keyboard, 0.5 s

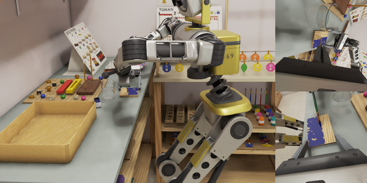R -62 574 1850, -3 67 -74, -100 0 3, 89. L -73 502 1699, 2 63 78, 2 -78 63, 5. Base. Camera 591, -1 31 95, 100 4 0

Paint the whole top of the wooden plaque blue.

R> x10 L> a1 s23 x5
